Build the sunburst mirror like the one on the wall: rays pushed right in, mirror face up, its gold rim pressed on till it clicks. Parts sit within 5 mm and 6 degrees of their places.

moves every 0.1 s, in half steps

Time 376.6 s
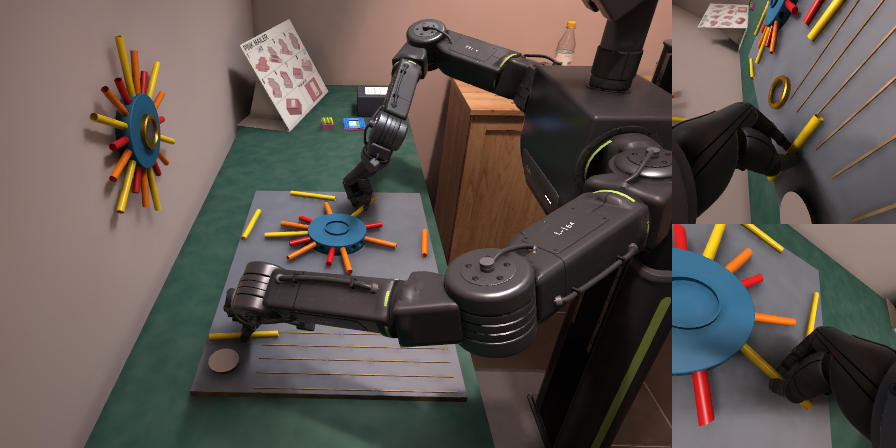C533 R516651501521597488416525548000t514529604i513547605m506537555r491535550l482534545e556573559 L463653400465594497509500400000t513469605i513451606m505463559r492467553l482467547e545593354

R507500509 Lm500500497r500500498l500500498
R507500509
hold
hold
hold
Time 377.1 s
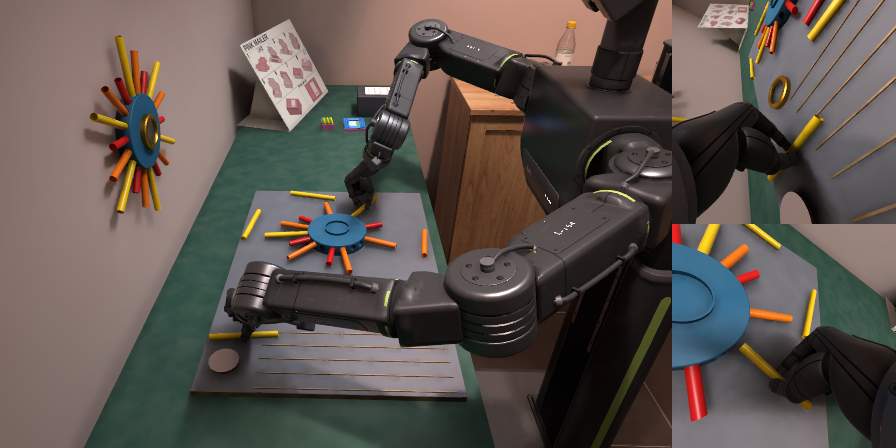C533 R517651503521597488416525548000t514529604i513547605m506537555r491535550l482534545e557573560 L463653400465594497509500400000t513469605i513451606m505463557r492467551l482467546e545593354

hold
R498500498502498500500
R496500496t499505499
R495500494502496500500
R497500494
R497500492
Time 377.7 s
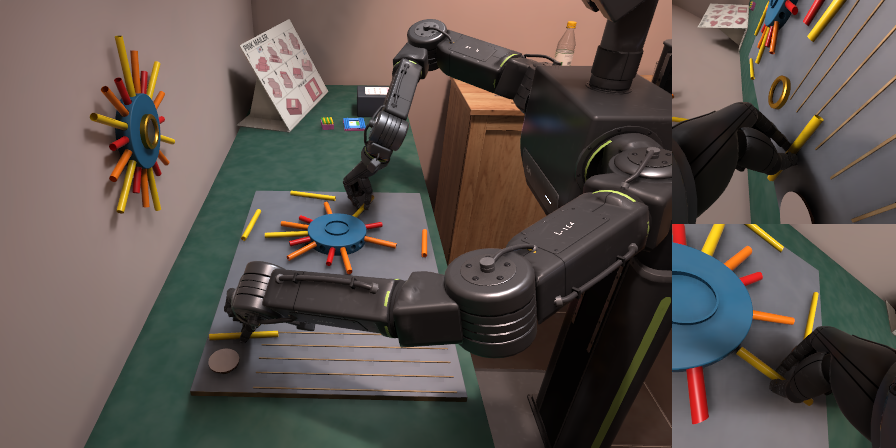C533 R516651502522597489415524547000t512529604i513547605m506537555r491535550l482534545e556573559 L463653400465594497509500400000t513469605i513451606m505463557r492467551l482467546e545593354

R495498488
R493498489502496500500
R491498489504494498500
hold
R495498494502496500500
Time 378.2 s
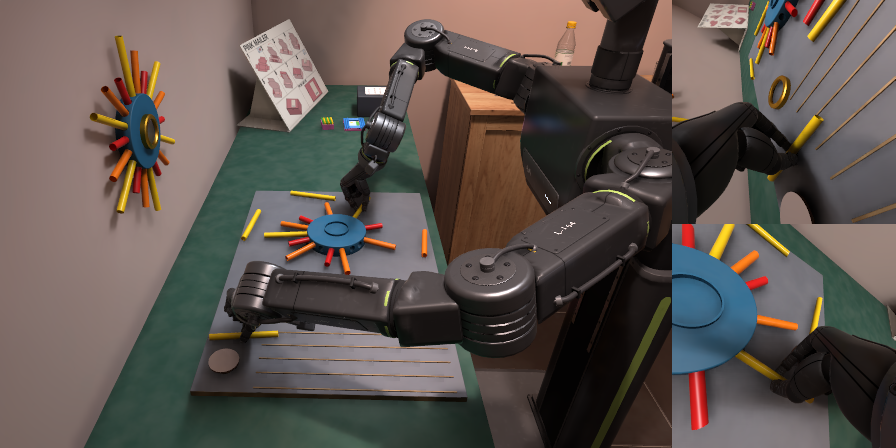C533 R514651500523597491414524545000t511529604i513547605m506537555r491535550l482534545e554573557 L463653400465594497509500400000t513469605i513452606m505463557r492467551l482467546e545593354

R500498498t503506498i501495498
hold
hold
hold
hold
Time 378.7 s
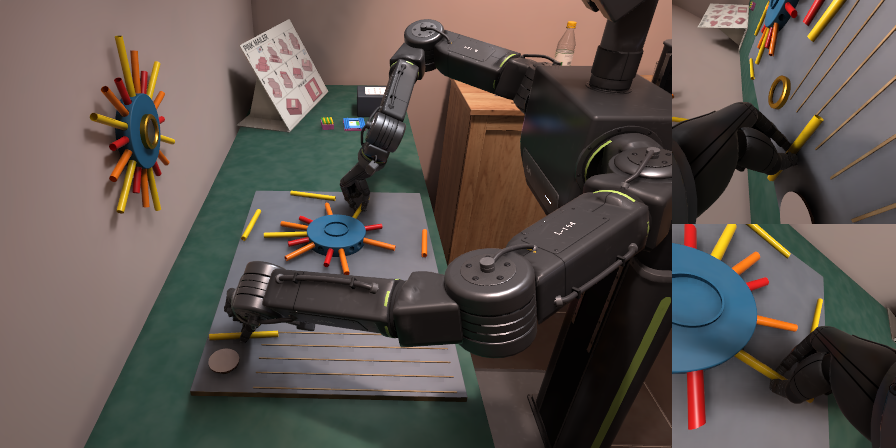C533 R514651500523597492414524545000t513529604i514547605m506537555r491535550l482534545e554573557 L463653400465594497509500400000t513469605i513452606m505463557r492467551l482467546e545593354

hold
hold
hold
hold
R504498504
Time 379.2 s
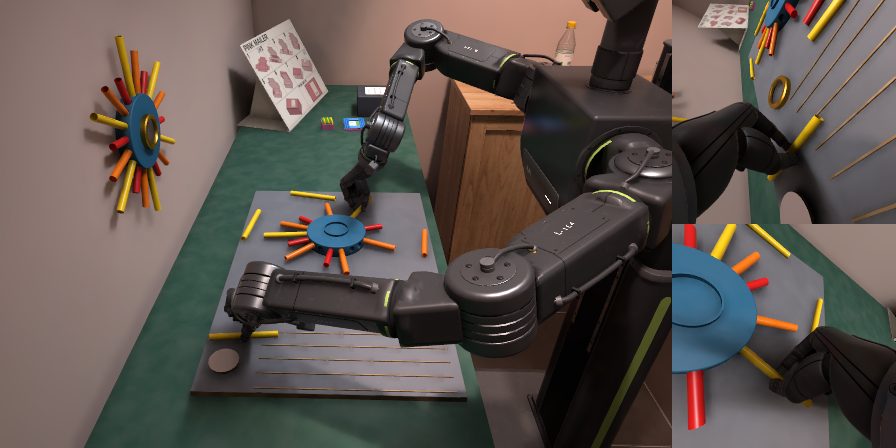C533 R514651500523597492414524545000t513529604i514547605m506537555r491535550l482534545e554573557 L463653400465594497509500400000t513469605i513452606m505463557r492467551l482467546e545593354

R505498506
R507498509
R507500509
R507500507
hold
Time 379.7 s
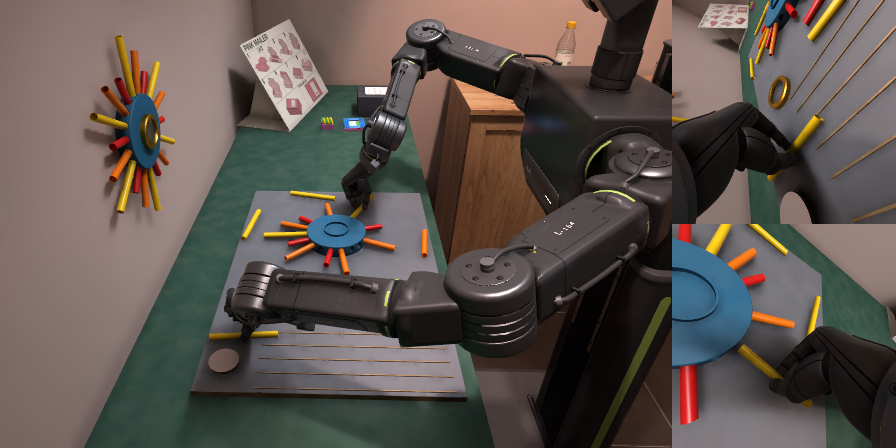C533 R515651502522597491414524545000t513529604i514547605m506537555r491535550l482534545e555573559 L463653400465594497509500400000t513469605i513452606m505463557r492467551l482467546e545593354

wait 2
R502500498
R502500496
R499500490t500505499i501495499
R497498486
R495498484500504500500
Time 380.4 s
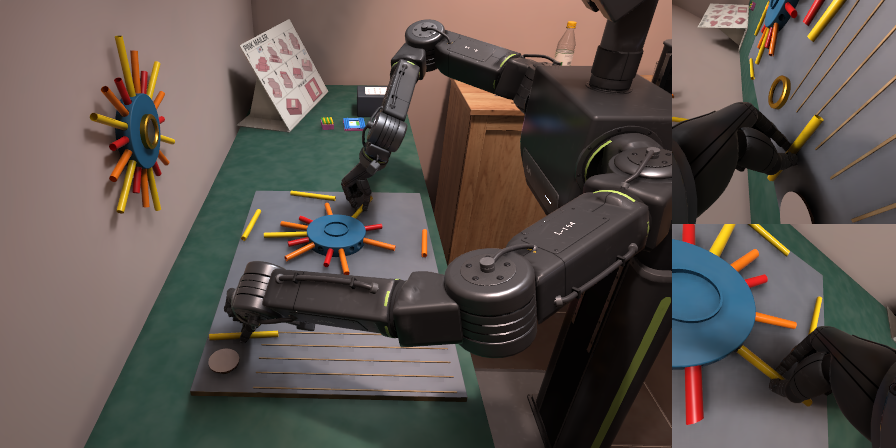C533 R515651500523597492414524545000t513529604i514547606m506537555r491535550l482534545e554573558 L463653400465594497509500400000t513469605i513452606m505463557r492467551l482467546e545593354

R497498484502506498500
R497498488
hold
R502498498500502500500
hold
hold
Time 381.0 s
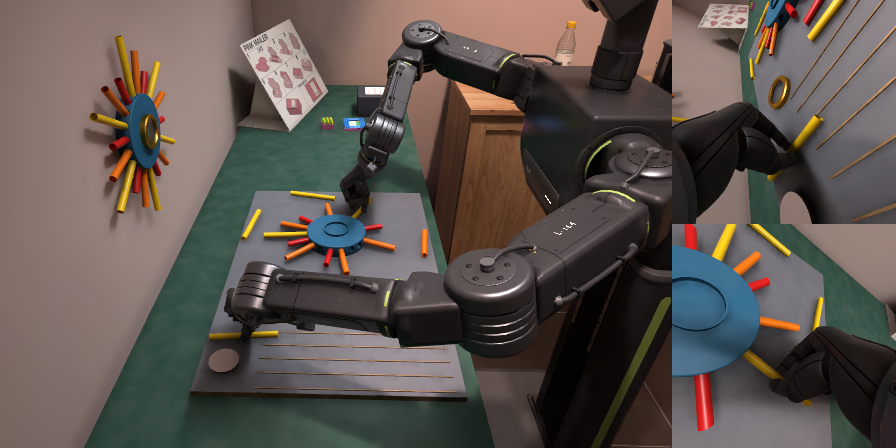C533 R514651499523597491415524547000t513529604i514547606m506537555r491535550l482534545e552573556 L463653400465594497509500400000t513469605i513452606m505463557r492467551l482467546e545593354

hold
R497500492e491490487 L502500498
R495500486e486482481
R490498481e482482476
R490498479t500504499i500496499e482480476
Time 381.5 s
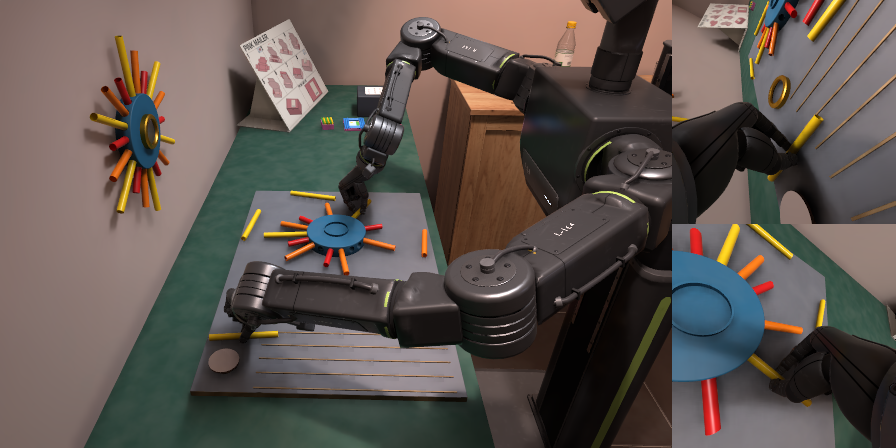C533 R513651497523597491415525547000t513529604i514547606m506537555r491535550l482534545e551571553 L463653400466594497509500400000t513469605i513452606m505463557r492467551l482467546e545593354

R493498485t500501500i500499500e486486481 L502498500
R495498490t500499500i500501500
Rt500499500i500501500
Rt500498500i500502500 L502496502t500494498m500500499r500499499l500499499
Rt500498500i500502500 L504484504500498500500t500495499i501507498l500499500
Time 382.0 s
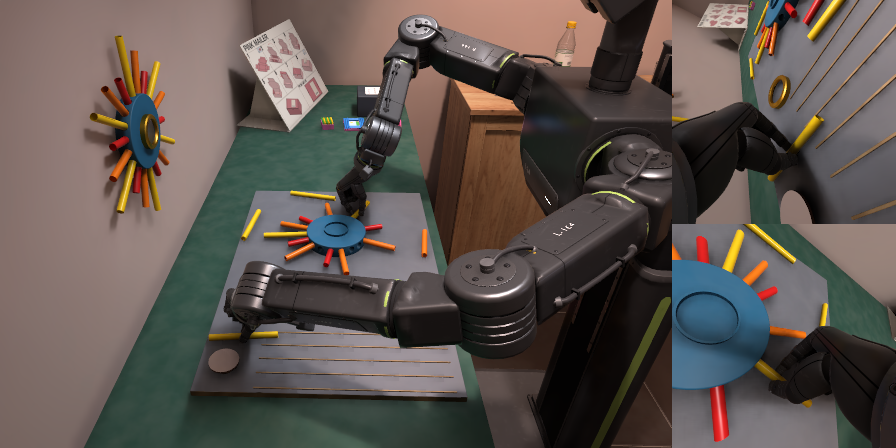C533 R512651495523597491415524547004t513527605i514549606m506537555r491535550l482534545e549569551 L463653400466594497509500400000t513469605i513452606m505463556r492466550l482467545e545593354

R502496500t501497500i500503500 L507468509500494500500m501500500
R504484498t500498500i499504500m500500502r500500501l500500501 L522450540500476500500t500494498m500500501r500499500
R506472495502498502500t500499500m500501503r500499504l500499502 L537440573498456500500t501493498
R518462480508492503500m500500503l501498503e492460475 L549448598500442500500e495402507
R531458463514484503500m500501503r500500504e481434447 L556462610502438500500e484404527
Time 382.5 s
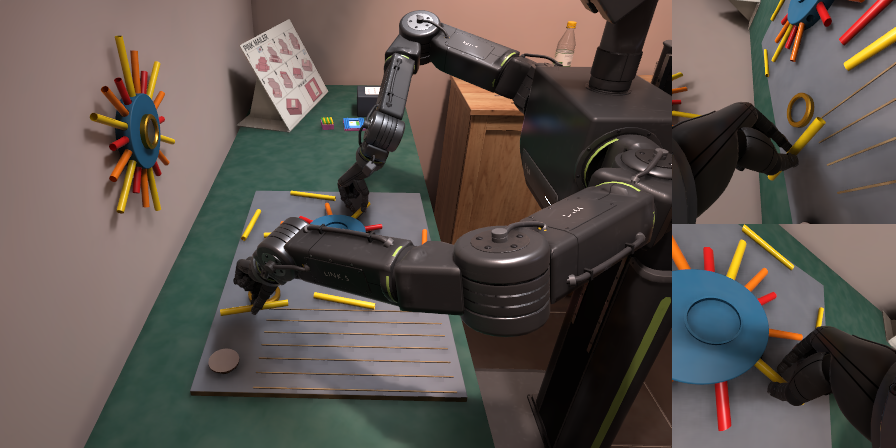C533 R513647493522597494414522546008t513525605i513554606m506537558r491534553l482532548e549567550 L468644411468594487532498405000t512470605i513453606m505463557r492465550l482466545e546583352

R546458448520478504500t500499500i500502499m500500502r500500502l501500502e475414418 L560478613504434500500e475442540
R568468430527472506500m500500502r500500502l500500501e469402378 L565492625502424500500e463486559
R593480419533466509500e469396336 L566500639502416502500t501492498i501507498e449514587
R613494420535464511500t500499500m500500502l500500501e477406305 L562514639505414506500t501491497i501507497m500500499e442530614
R626504427533466513500e484434297 L553528626505422508500
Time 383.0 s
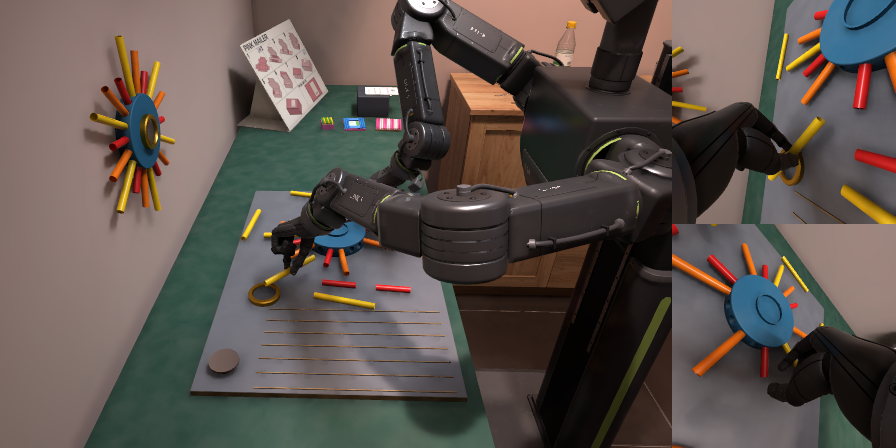C533 R529642479515597518405509530010t513524605i513555605m506537561r491534555l482532549e543548524 L481644436480594472576497435000t513470605i513453606m505463557r492465550l482466545e538578365

R627516439529468511500e493468304 L540540589505444506500
R616526450525472510500m500499501e489512332 L525542552502468504500t501492498
R587532466519480506500 L512530523
R556532477 L505516508500494502500t501493498i501507498
R529522489504494502500 Lt501494498i501506498
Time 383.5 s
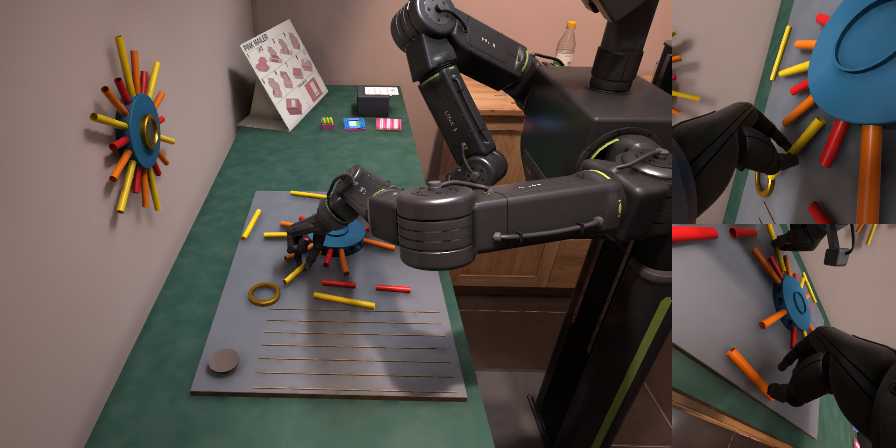C533 R547647471505594534401500516010t513524605i513556605m506536562r491534555l482532550e541547493 L485651445483594470587500451000t513470605i513453605m505463556r492465550l482466545e533583378

hold
Lt500493498m500500501
hold
hold
R502510500 L500498504
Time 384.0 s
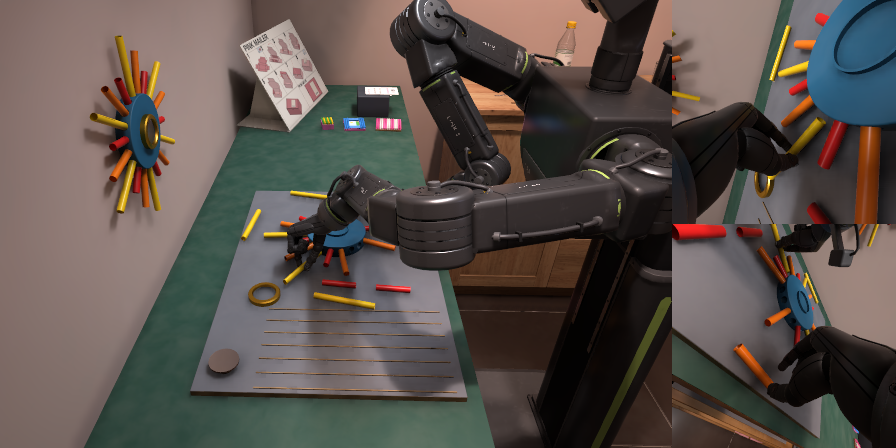C533 R548648471505594534401500515010t513524605i513556605m506536562r491534555l482532550e541549490 L485651445483594470587500451000t512470605i513453605m505463557r492465550l482466545e533584378

R502520500500502500500 L501498506
R502526500 L503498512
R502524500t500503500i500499500 L507498513
R502520500t500505500i500497500 L509498515
R502514500t500505500 L509498513
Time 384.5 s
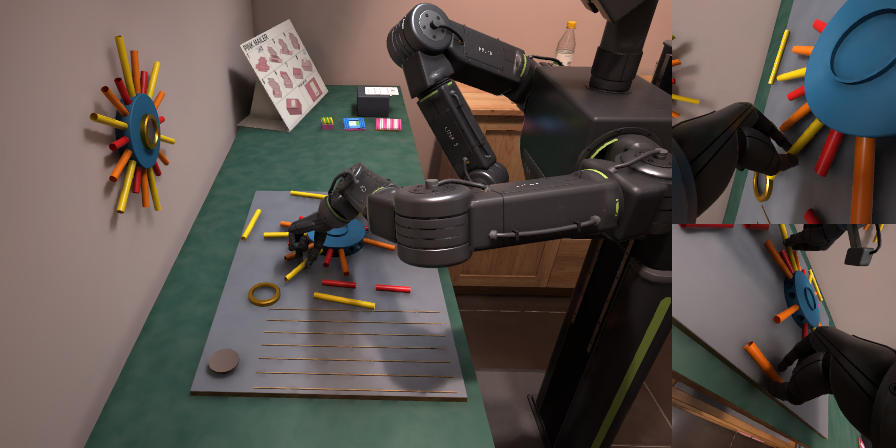C533 R548653471505594534401500516006t513527605i513554605m506536562r491534555l482532550e539553488 L485651447483594470587500451000t512470605i513453605m505463557r492465550l482466545e532584380

Rt500505500i500496500 L509498513
Rt500505500i500496500 L509498511502498500500
Ri500496500
Rt501506500i501495500 L505500506
Rt501503499i500498499
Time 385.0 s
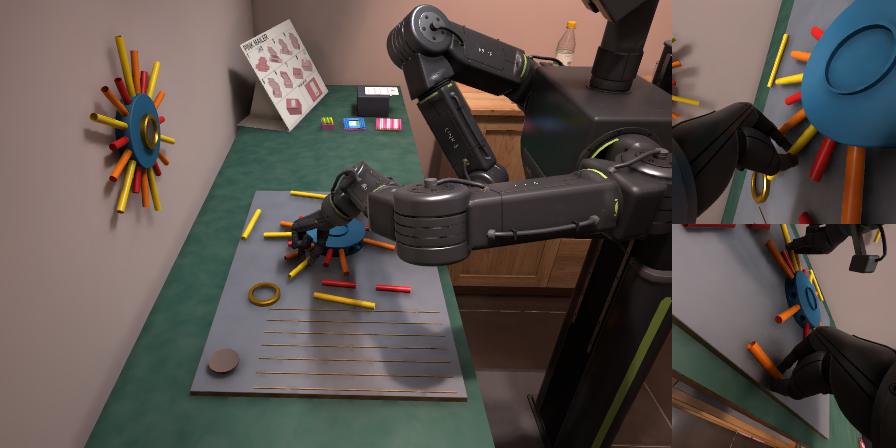C533 R548653471505594534401500516002t512530605i513551606m506536562r491534555l482532550e539554488 L486651449483594470587500451000t512470605i513453605m505463557r492465550l482466545e532584381

Rt502507497i501494498m500500499r500500499l500501499
Rt502507497m500500497r500500497l501500498
Rt502508498i501493498
Rt501506498m500500497l501500498 L504498504
Rt500506499m500500497r500500498l500500498 L507498509
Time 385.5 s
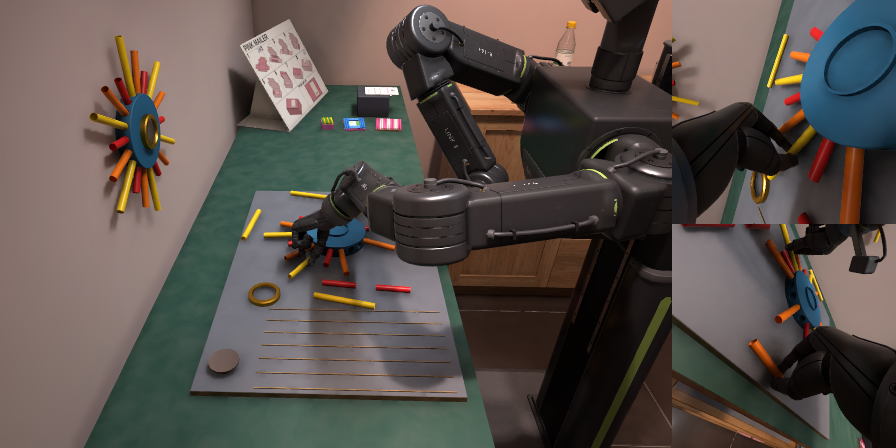C533 R548653471505594534401500516000t512532604i513551605m506536560r491534553l482533548e539554488 L486651449483594471587500451000t512470605i513453605m505463557r492465550l482466545e532584381

L509498515
L512498519
Rm500500498r500501498l500501499 L512498517t501496499i501503499
L509500513t501500500i500501500
L507500509t500501500i500499500
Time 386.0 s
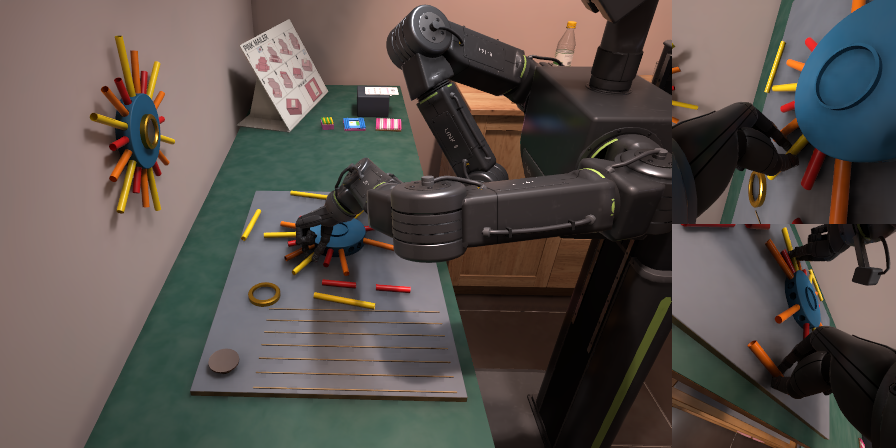C533 R548653471505594534401500516000t512532605i513551605m506537556r492534550l482534546e539554488 L488651452483594470587500451001t513471605i513452606m505463557r492465550l482466545e531585383

Lt500502500i500498500
L502498502t500502500i500498500
Lt500503500i499497500
L502490500500502500500t500504500i499496500m500500502r500500502l500500501
L504476500m500501503r500501503l500500502
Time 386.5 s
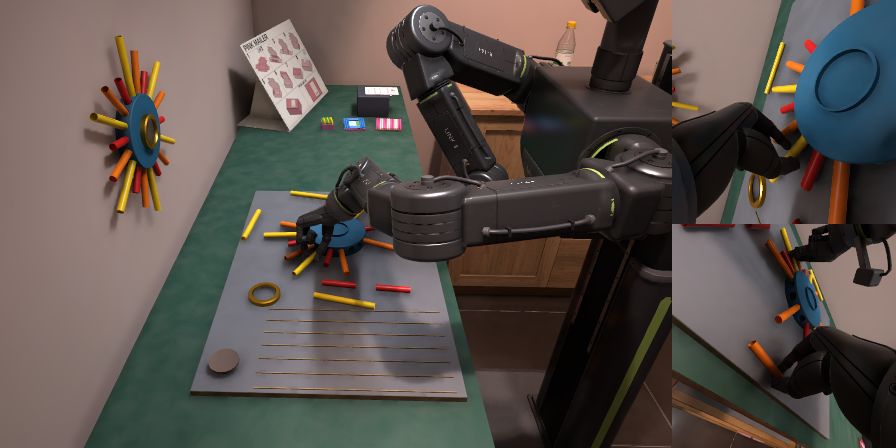C533 R548653471505594534401500516000t512532605i513551605m506537556r492534550l482534545e539554488 L488650453483594471587500451007t512475605i513448606m505463558r492465551l482466546e531585384

L521462488504518496500t500501499m500501503r500502503l500500502
L548452470509544491500m500500503r500501503e524464414
L574452451515570487500t500501500i500498500l500500501e543462376
L595466437518588480500l500500501e562464356
L606480432518600474500t500501500m500500501r500500501l500501502
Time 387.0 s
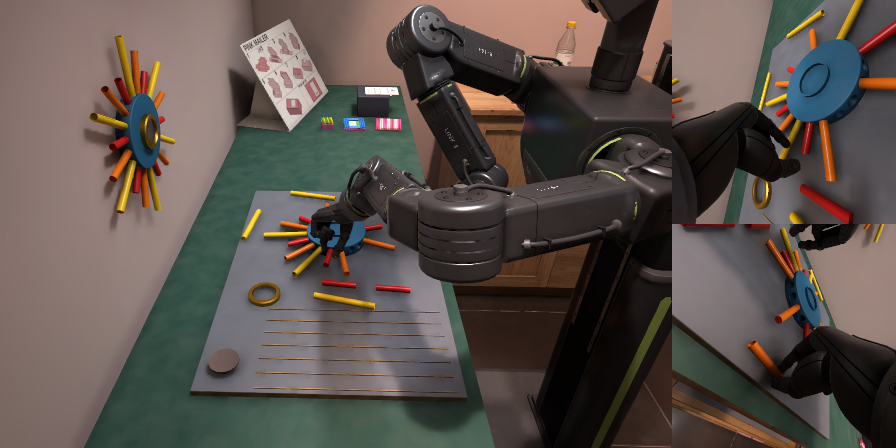C533 R548653471505594534401500516000t512533605i513551605m506537556r492534550l482534545e539554488 L500643445483597484562498422010t512476605i513446606m505463562r492467554l482466548e537578367

L610492430515604471500
L607502434513604471500
L599512439511598471500
L582520453510582475500
L557528469508558481500
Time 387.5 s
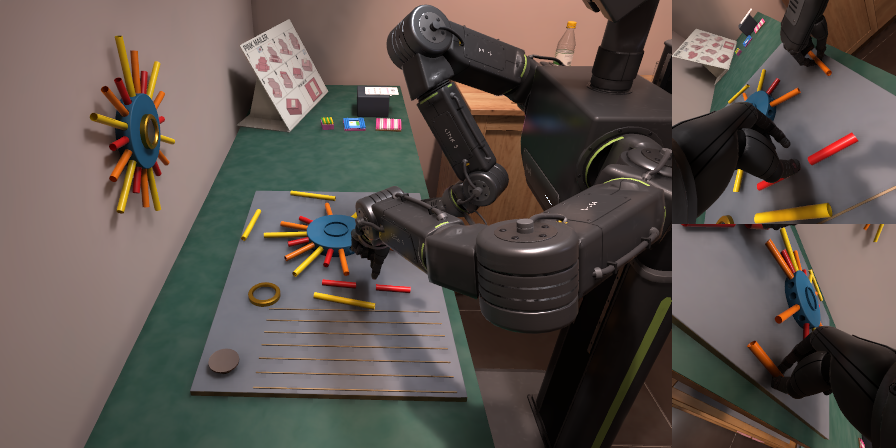C533 R548653471505594534401500516000t512533605i513551605m506537556r492534550l482534545e539554488 L520645433496600498500498400009t512476605i513445606m505463562r492467555l482467550e549577348

L535526483505536488500
hold
hold
L504502502
hold
hold
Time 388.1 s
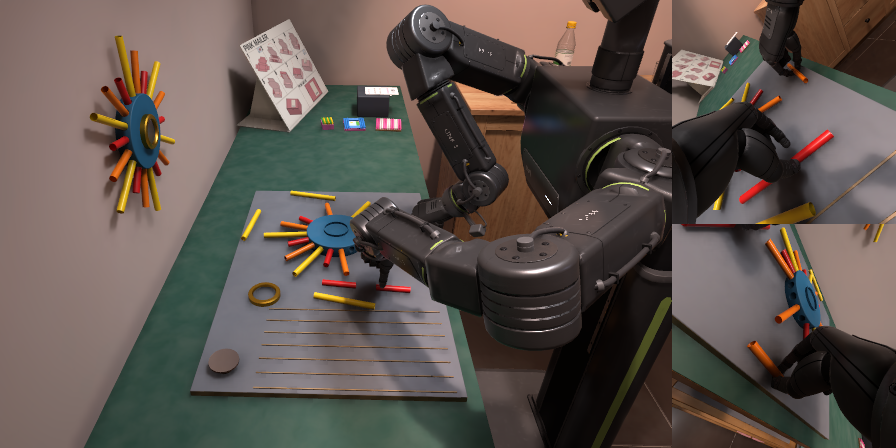C533 R548653471505594534401500516000t512533605i513551605m506537556r492534550l482534545e539554488 L523648432500600500489500401009t512476605i513445606m505463562r492467555l482467550e550582346

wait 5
L502510504
L502520504
L502524504
L502524502t500497500i500503500
L502518502t500494500i500506500
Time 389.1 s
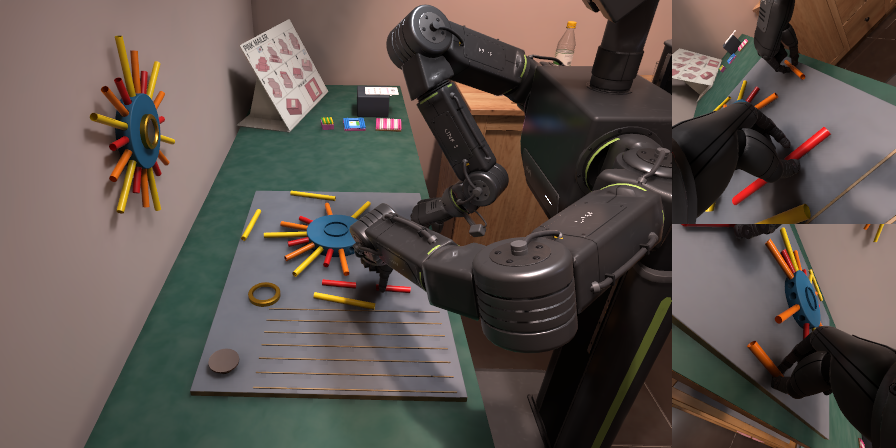C533 R548653471505594534401500516000t512533605i513551605m506537556r492534550l482534545e539554488 L523651432500600500489500401009t512476605i513446606m505463562r492467555l482467550e550583347

L502514502
Lt500495500i500506500
Lt500498500
Lt501495498i501506498m500500499
Lt501493497i501507497m500500497r500500498l501500498
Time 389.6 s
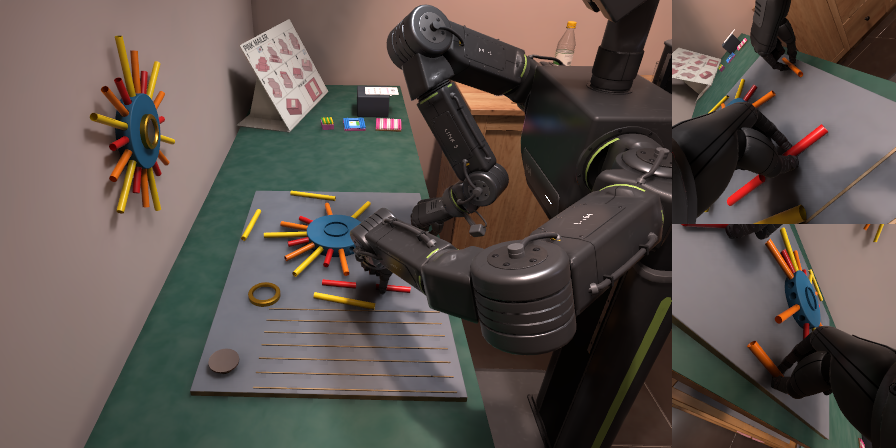C533 R548653471505594534401500516000t512533605i513551605m506537556r492534550l482534545e539554488 L523653432500600500489500401002t512471605i513451606m505463562r492467555l482467550e550584347

Lt501491497i501508497
Lm500500497r500500497
R500496502 Lm500500497l500500498
R494486505 Lt500493499r500500498
R471472509498500498500e502476550
R437462514496500500500t501503499i501495499e510456567 Lm500500498r500499498l500499499
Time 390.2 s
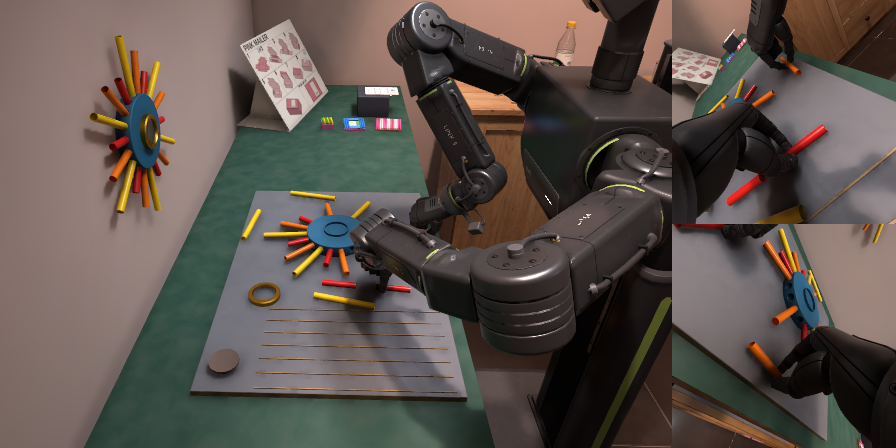C533 R547651471505594534401500516000t512532605i513550605m506537556r492534550l482534545e539552490 L523653432500600500489500401000t512470605i513452605m505463557r492467551l482467546e550584347

R402462523496498500500m500500501e519444575
R376464529494498501500e523448576
R364466532494496503500r500500501e512472595
R359470537492496503500e504502608
R355472543492496503500e498526619 L502492502500498500500
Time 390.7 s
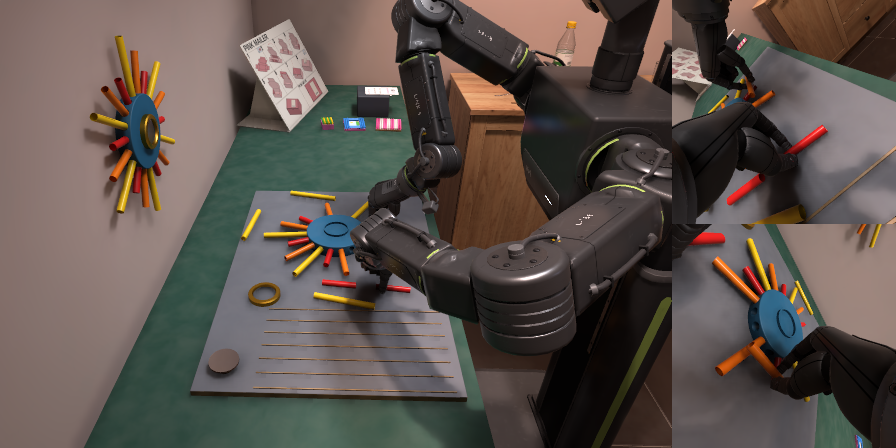C533 R523644475505595530401501514000t512531605i514550605m506536557r492534551l482534545e542544508 L523653432500600500489500401000t512469605i513452605m505463556r492466550l482466546e550584347

R356474551492498503500e501532606 L502478502500494500500
R361474558492498503500t501506498e505536602 L501462508498476500500e502466498
R365474566490496503500t501507498i501494498r500501499e507550608 L503452516494448501500
R381470583488494503500m499501499e515568623 L504452526492422501500
R403468605486494503500i501493498e532576640 L505460532490404499500
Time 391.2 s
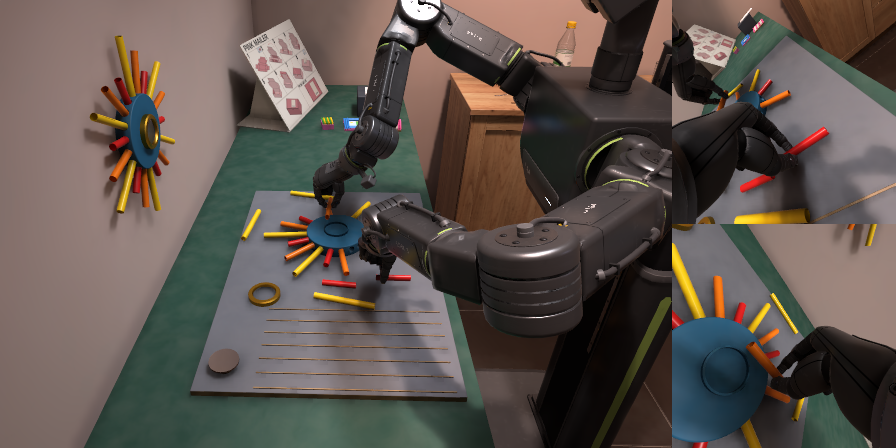C533 R495639486504597524401502511000t512532605i514550605m506537557r492535550l482534545e543552530 L523647433500600497512497401000t512470605i513452605m505463556r492466550l482466546e550576347

R447468623484494505500e557568650 L505470536492394497500t502493497r499499499l500500499
R504470632484494503500e586560653 L501478538494388497500
R557474625486496503500e612550651 L499482538496384496500
R596478610488496503500 L499486536496382496500
R614482590490496503500e635554619 L499490534495382494500e446498591
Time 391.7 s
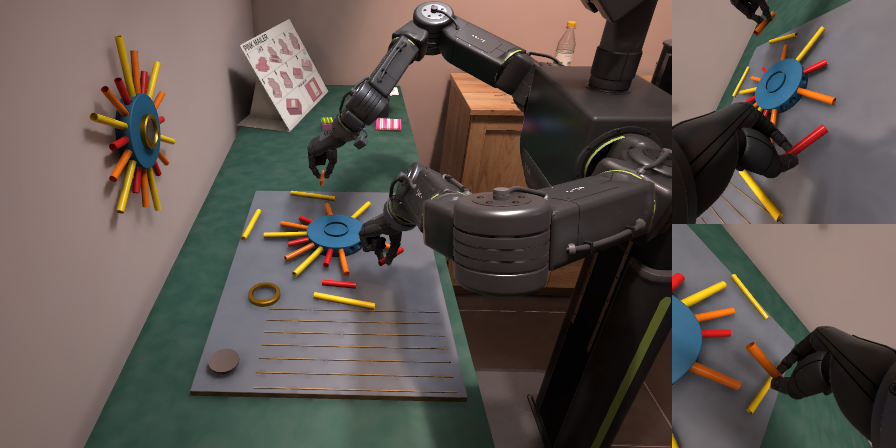C533 R495633511501599514400500508000t512532605i514549605m505537556r492535550l482534545e560564561 L524642440508599493577489437000t513470604i513452605m505463556r491465549l482466545e543573356

R621488576492496501500 L499494534495382492500e446466613
R607492557492498501500 L501498532497384492500e457428630
R584496541 L501502530497384490500e470410641
R556500523 L500506528499384490500e487408644
L500508526501384490500e496426637
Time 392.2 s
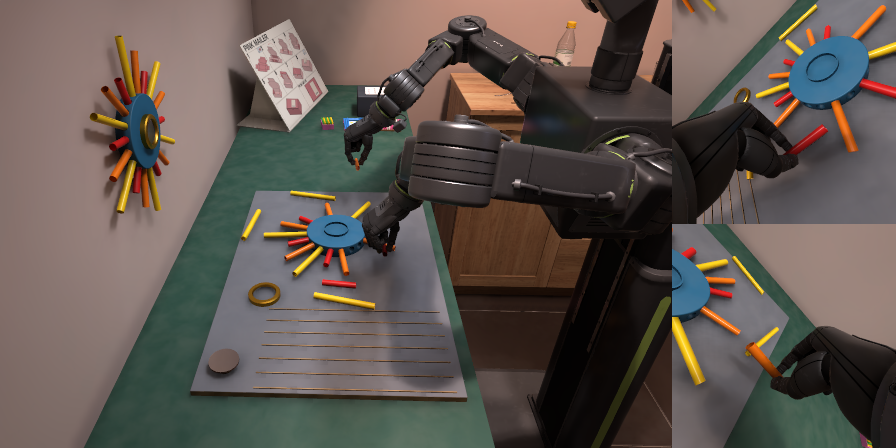C533 R514632522500600509400499506000t512532605i514549605m505537556r492535550l482534545e583573576 L524642448518598502598481512000t513470604i513452605m505463556r491465549l482466545e535561381

Rt501505499i500496499 L500516524501386492500e499454621
Rm500499501 L502526524503392494500e499480604
R504500498500500498500 L502536520504410496500e499498584
Ri501495498r500500501 L503542514504438498500e497512558
L503536506502466498500
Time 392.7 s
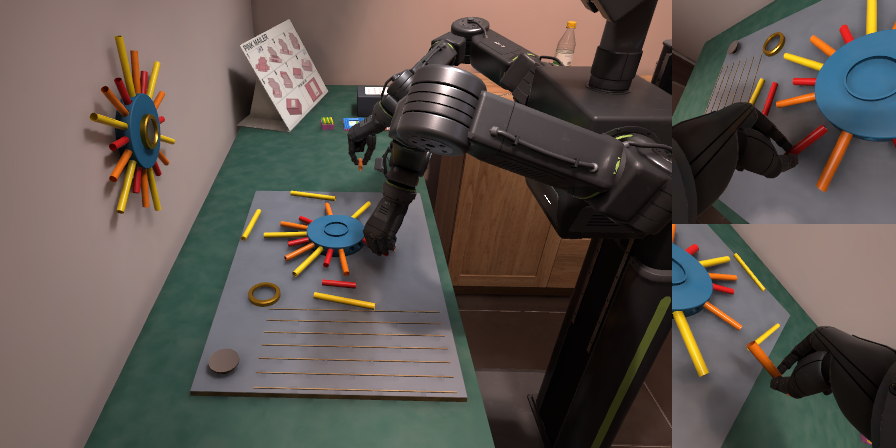C533 R516632523501600509400500506000t512532605i513550605m505536557r492535550l482534545e585574577 L524648453517597517567476571000t513470604i513452605m505463556r491465549l482466545e535556401

hold
hold
hold
R502498498
L502500500
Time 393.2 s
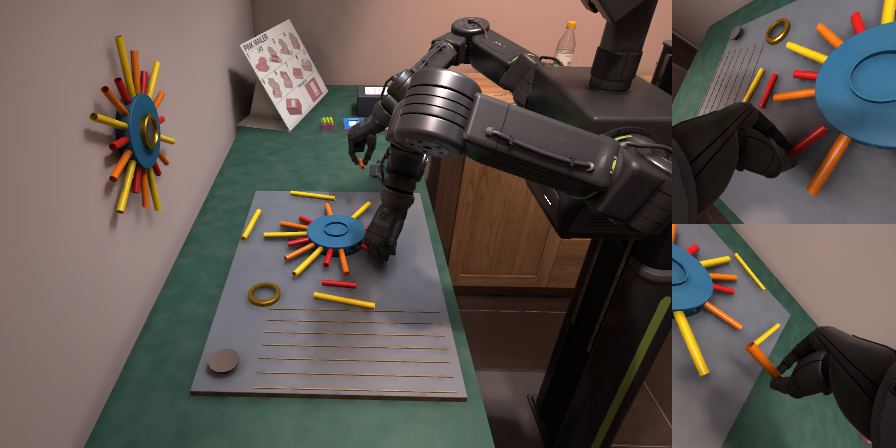C533 R516632523501600509400500506000t512531605i514549605m505537557r492535551l482534546e585574577 L524651453516597518562476575000t513470604i513452605m505463556r491465549l482466545e534558403

hold
hold
L502500496
R502498496
hold
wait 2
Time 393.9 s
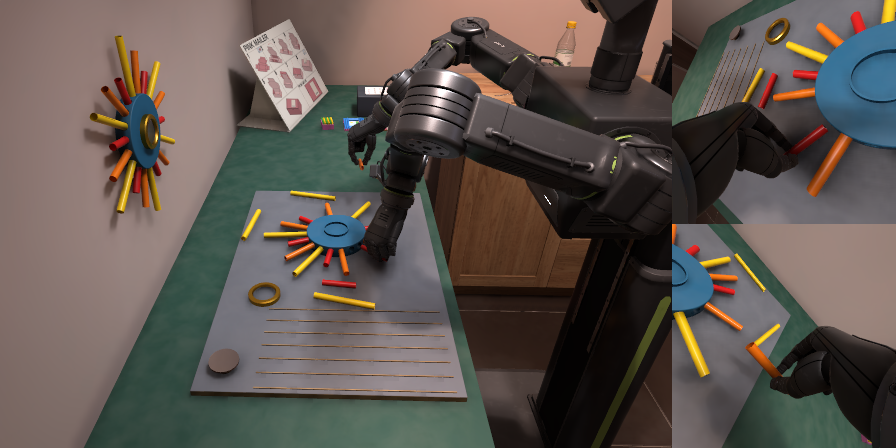C533 R516632523501600509400500506000t512531605i514549605m505537557r492535551l482534546e585574576 L524651453516597518562476575000t513470604i513452605m505463556r491465549l482466545e534558403

L500498498
L496498498
L494498499
L494498501t500494498
L494498503
L493500507
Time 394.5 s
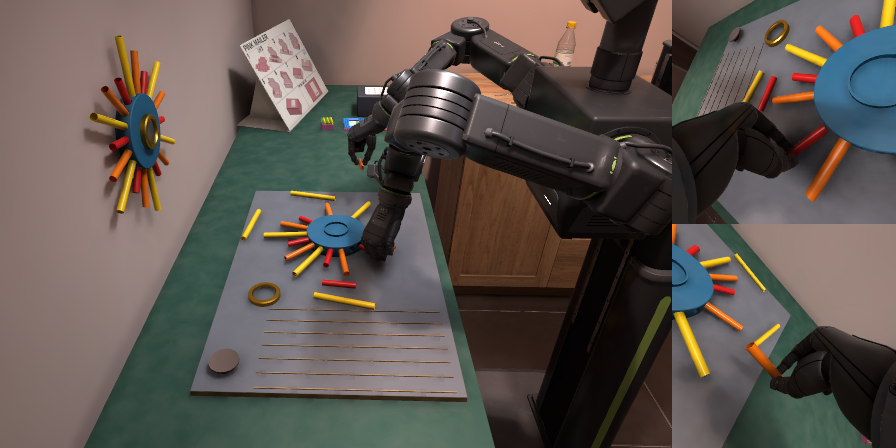C533 R516632523501600509400501506000t512531605i514549605m505537557r492535551l482534546e585574576 L523651453516597518562476575000t513470604i513453605m505463556r491465549l482466545e534558403

L493500507
L493500507500498502500
L496498504
L498498502
hold
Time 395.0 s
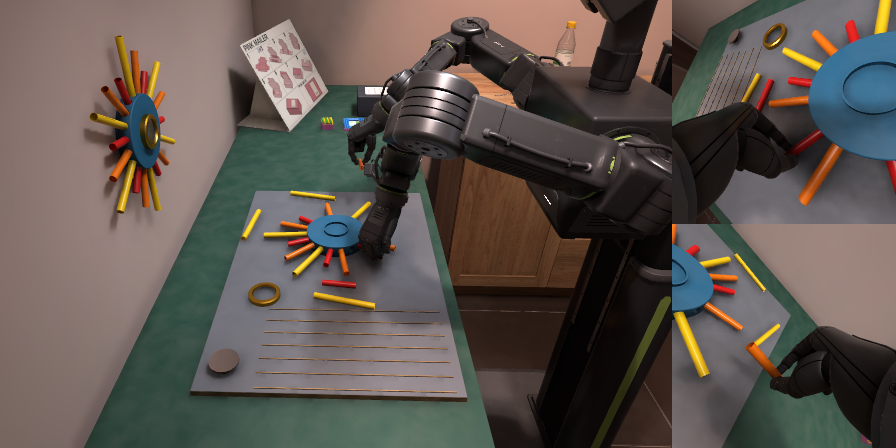C533 R516632523501600509400500506000t512531605i514549605m505537557r492535551l482534546e585574576 L521651455516597518561476575000t513470604i513453605m505463556r491465549l482466545e534559404

hold
hold
L496500504
L491500509
L487500511
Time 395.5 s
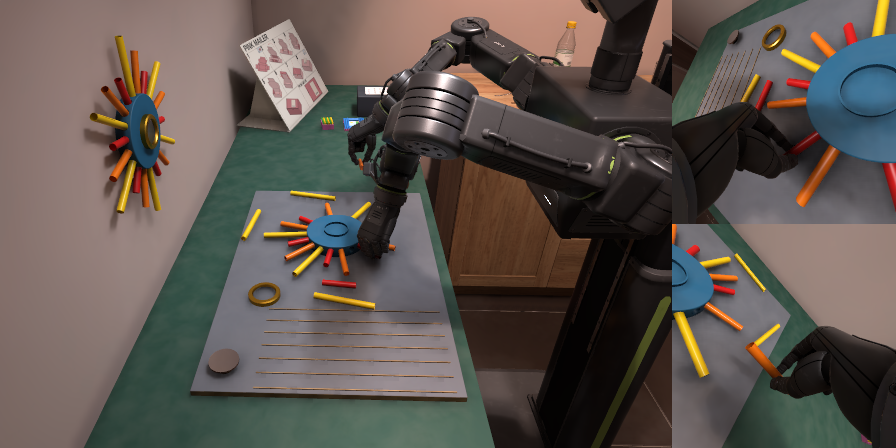C533 R516632523501600509400500506000t512531605i514549605m505537557r492535551l482534546e585574576 L520651456515597518561476575000t513470604i513453605m505463556r491465549l482466545e534559405

L485498511t501495499i501505499
L487498509t500498500i500502500
L493498507t500501500i500499500
Lt500501500
Lt500502499i500498499
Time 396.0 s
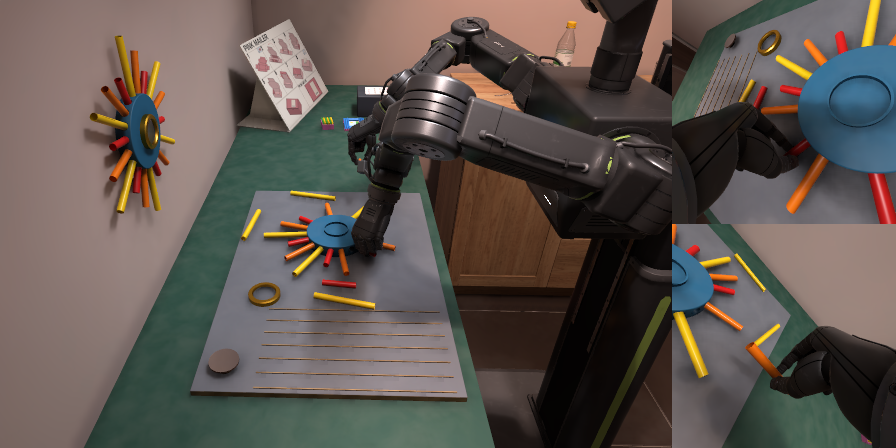C533 R516632523501600509400500506000t512531605i514549605m505537557r492535551l482534546e585574576 L518651458516597518561476575002t512471604i513451606m505463556r491465549l482466545e534560406

Lt501502500i500497500
L502496498500502500500t500503500i499496500
L502482496500506500500m500500501r500500501l500500501
L499468492500514500500m500500502r500501502l500501502
L494460480498540502500t500501500m500499503r500502503l501502503
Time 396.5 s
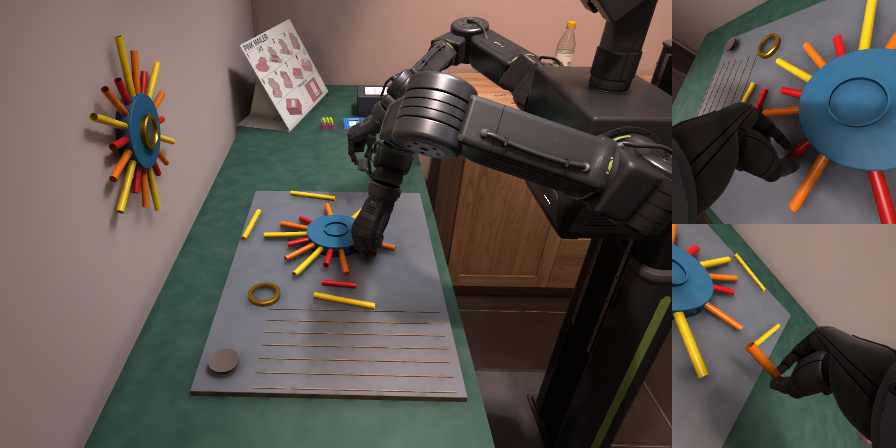C533 R516632523501600509400501506000t512531605i514549605m505537557r492535551l482534546e585574576 L518649458516597518564476573007t512474604i513448605m505463557r491465550l482466546e534559405

L489458469496568504500t500502500i500497500m500499503r500502503l501501503e514456451
L486466457497594508500m500499503l501501502e512466427
L484474451497608508500r500500502e509486401
L483482449497614510500l500500501
R502496498 L483488447499618510500m500500501
